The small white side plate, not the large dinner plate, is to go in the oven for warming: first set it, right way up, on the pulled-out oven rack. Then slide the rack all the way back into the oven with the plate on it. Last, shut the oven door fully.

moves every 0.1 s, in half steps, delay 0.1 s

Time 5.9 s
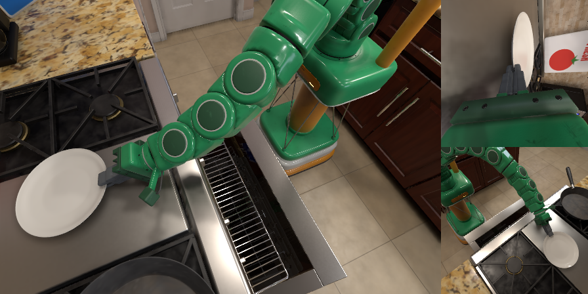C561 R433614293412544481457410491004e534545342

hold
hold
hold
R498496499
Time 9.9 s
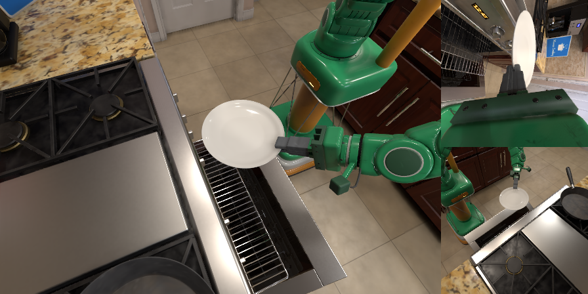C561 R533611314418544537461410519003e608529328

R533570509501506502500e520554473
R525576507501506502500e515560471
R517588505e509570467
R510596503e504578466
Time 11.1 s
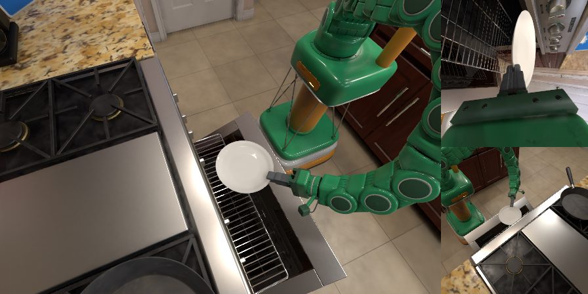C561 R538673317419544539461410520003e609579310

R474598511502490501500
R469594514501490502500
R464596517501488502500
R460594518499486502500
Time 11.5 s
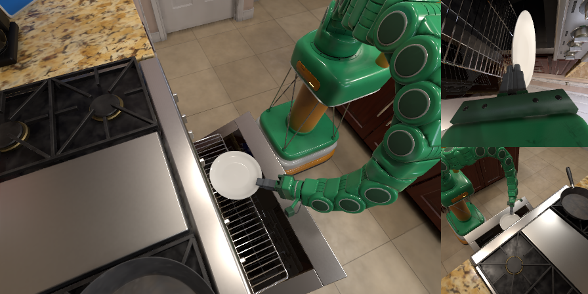C561 R532695319416543533460410517003e604599309

R459596520500486500500
R457594519500486500500
R455594518499484502500
R456592516499486502500
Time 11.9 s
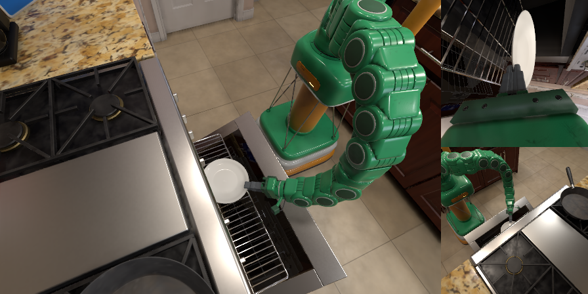C561 R523717324413543524458410512003e594619313

R462586516500488500500
R465574513499490502500
R474558509499492502500
R485540502
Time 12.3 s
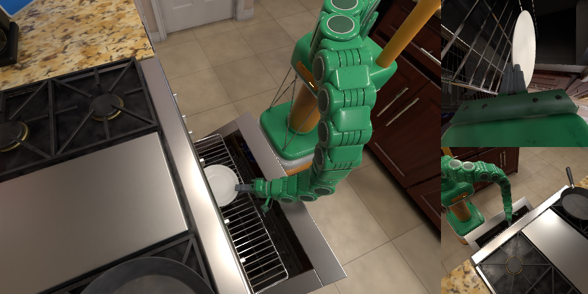C561 R515735327411543516457410508003e581637320

R492526500
R496516499
hold
R498498499
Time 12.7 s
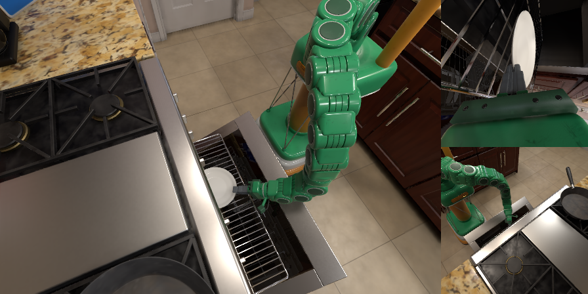C561 R513741326412544515457410508003e576644322

R498496499501500502500
hold
hold
hold
R500502500
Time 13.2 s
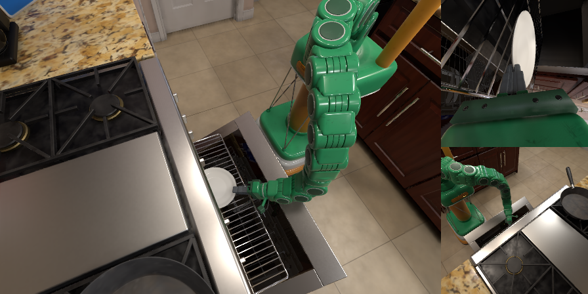C561 R513741326412544515457410508003e576644322

R500508500
R500510500
R500508500
R502510501
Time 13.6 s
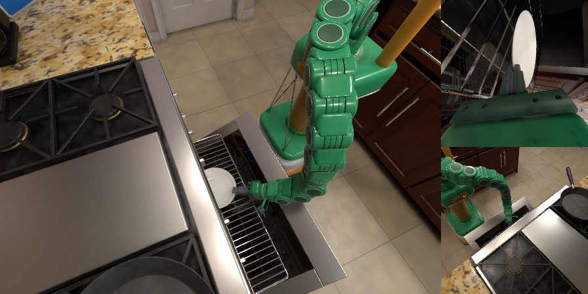C561 R513743326411544516457410508003e576646322

R502510501
R500496500
hold
hold
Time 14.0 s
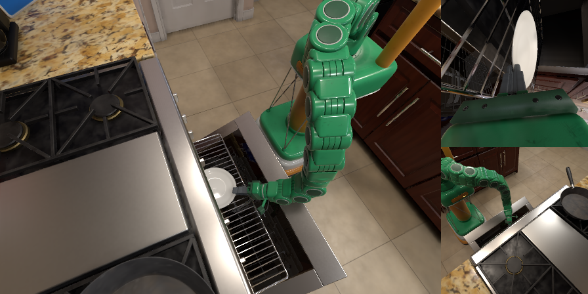C561 R513743326411544515457410508003e576647323

hold
hold
hold
R498492501500500500511
R495488503500500500515
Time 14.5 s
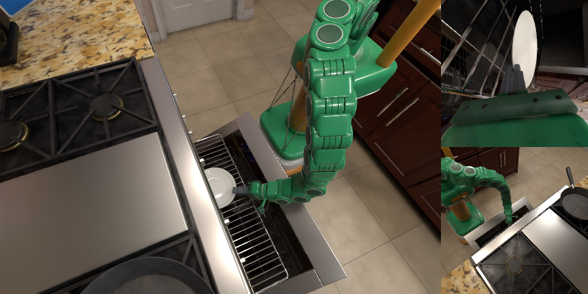C561 R513743326411544516457410508003e576646323

R496490501
R500496500
R511496497
R526494495
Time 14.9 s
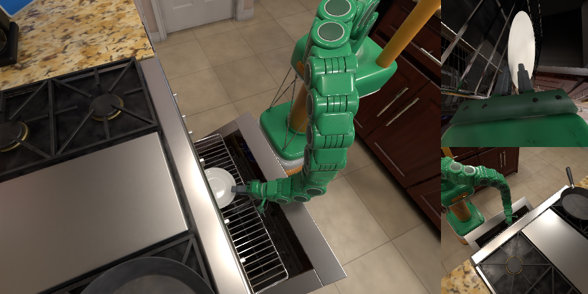C561 R513741326411544516457410508018e575645322

R541494493499496496500
R552496492500490492492
R557498496500482485500
R561502497500474479497
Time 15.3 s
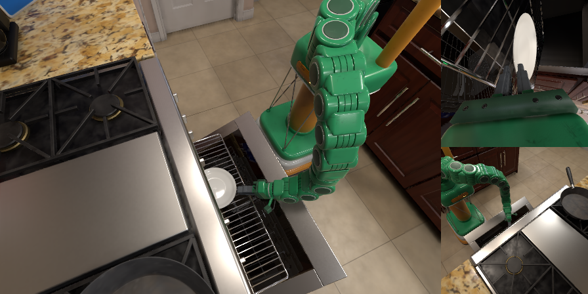C561 R521740325412546512454411506010e583642322

R558504500500472477500
R556506499500474477495
R546518501499480481500e530484517
R530530502500486485500e510508507
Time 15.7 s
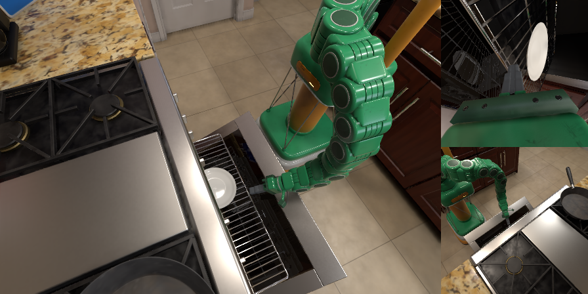C561 R534741325420559494441419495000e594634327

R516534501e493520502
R506530502501498498500e485524502
R502518501
hold
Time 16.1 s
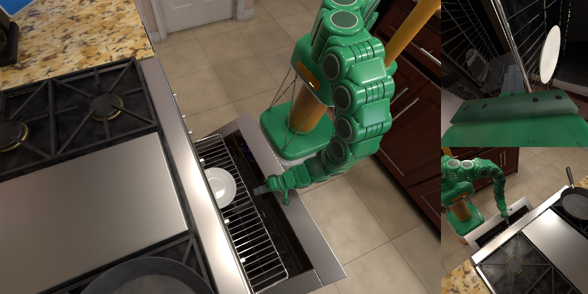C561 R538747325424564489437423491000e594637328

hold
hold
R492502498
R483504493
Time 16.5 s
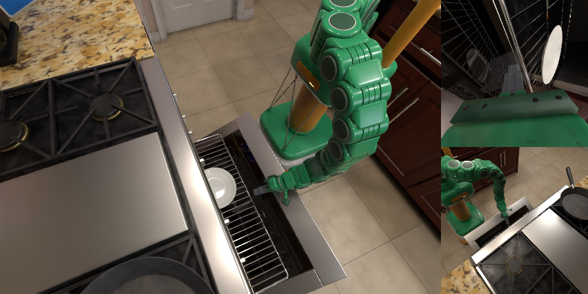C561 R538748325424564489437423491000e594638328

R472504490
R463504485
R446502478
R425502472
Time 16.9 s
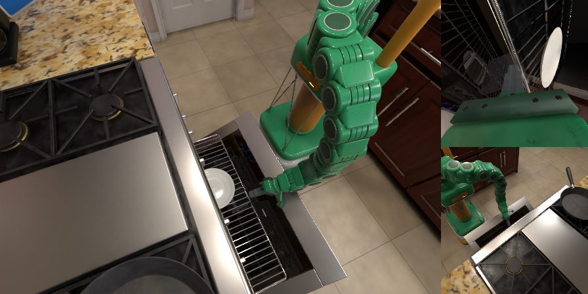C561 R531749322424564489437423491000e587638327

R415500470
R413498469
R414498467
R412498467
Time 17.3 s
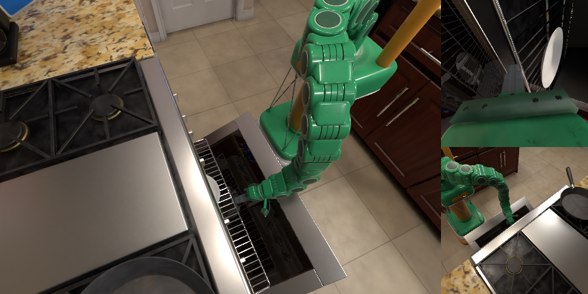C561 R513749315424564490436423491000e570639327

R414498467
R413498469
R414498467
R415500470
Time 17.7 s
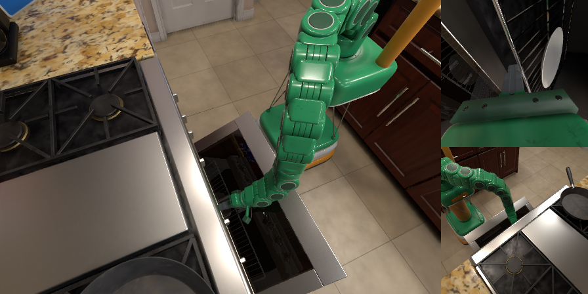C561 R494749307424564490436423491000e553639327

R419500471
R425500470
R438498476
R447496481
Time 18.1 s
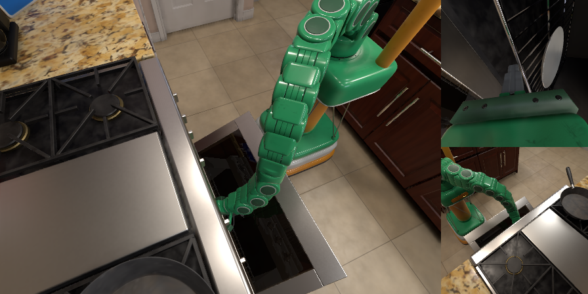C561 R477749301424564490436424491000e541642328

R463498485
R474498488
R484500491
R490500493
